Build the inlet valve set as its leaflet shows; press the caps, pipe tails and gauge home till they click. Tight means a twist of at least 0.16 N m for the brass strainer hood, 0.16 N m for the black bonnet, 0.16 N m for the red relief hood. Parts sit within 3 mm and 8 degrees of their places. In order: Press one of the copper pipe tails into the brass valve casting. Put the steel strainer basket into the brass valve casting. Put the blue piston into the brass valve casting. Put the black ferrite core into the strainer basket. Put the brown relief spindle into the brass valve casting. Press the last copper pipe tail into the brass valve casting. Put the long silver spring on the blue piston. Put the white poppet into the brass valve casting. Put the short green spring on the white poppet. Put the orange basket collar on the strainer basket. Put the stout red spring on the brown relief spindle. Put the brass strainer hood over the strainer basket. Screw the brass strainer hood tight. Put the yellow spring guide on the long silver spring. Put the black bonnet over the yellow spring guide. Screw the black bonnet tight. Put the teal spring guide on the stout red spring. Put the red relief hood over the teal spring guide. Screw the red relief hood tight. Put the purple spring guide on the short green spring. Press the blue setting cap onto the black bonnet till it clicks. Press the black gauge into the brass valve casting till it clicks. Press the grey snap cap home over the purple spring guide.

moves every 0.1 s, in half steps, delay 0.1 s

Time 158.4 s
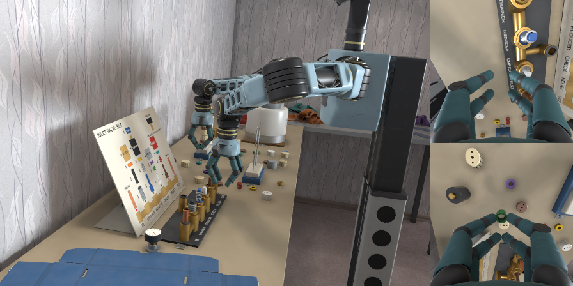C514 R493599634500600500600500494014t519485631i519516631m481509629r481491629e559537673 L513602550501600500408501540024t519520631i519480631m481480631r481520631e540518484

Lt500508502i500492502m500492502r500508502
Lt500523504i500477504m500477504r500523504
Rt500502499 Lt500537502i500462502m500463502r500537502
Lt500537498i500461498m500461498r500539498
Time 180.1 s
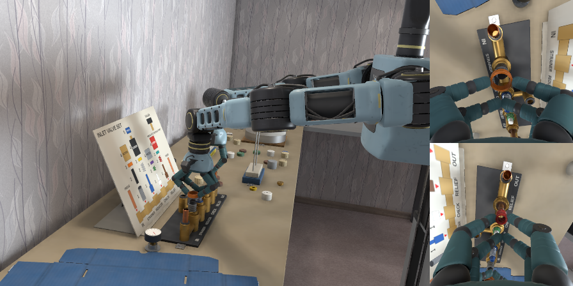C514 R503599566500600500600500494014t519485631i519515631m481509628r481494628e572537600 L493607524500600500408500540026t519521609i519478609m481493608r481507608e532531461

R502502498t500504499i500494498m500503501r500498501
Rr500497501
Rt500506498i500491497m500499500r500501499
Rt500508497i500488495m500495498r500505498
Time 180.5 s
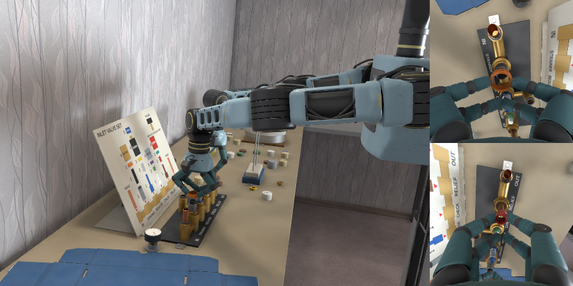C514 R503600566499600500600501494014t519485631i519515631m481511629r481491629e572537600 L493607524500600500408500540026t519521609i519478609m481493608r481507608e532531461

Rt500507497i500489496m500496499r500504498
Rt500507498i500488496m500497499r500503499
Ri500489496
Rr500501500
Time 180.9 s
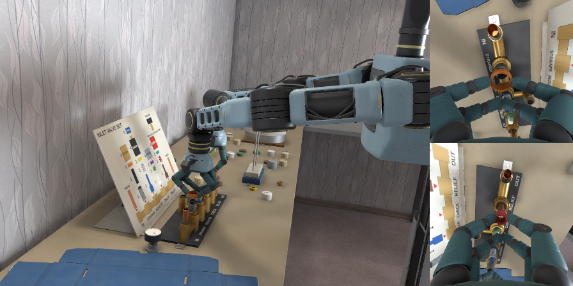C514 R503600566499600500600501494013t519485631i519515631m481508628r481494628e572537600 L493607524500600500408500540026t519521609i519478609m481493608r481507608e532531461

Rt500506498i500490497m500499500
Rt500505499i500492498m500501501r500499501
Rt500504499i500493498m500503501r500497501
Rt500503499i500494498m500504501r500496501
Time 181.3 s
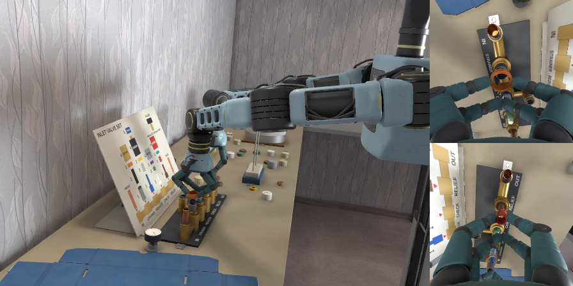C514 R503600566499600500600501494014t519485631i519515631m481509628r481493628e572537600 L493607524500600500408500540026t519521609i519478609m481493608r481507608e532531461

Ri500495498m500504501r500496501
Rt500502499i500496498m500504501r500496501
Ri500496499 L502502498
Rt500504499i500493498m500499500r500501500 L502506498
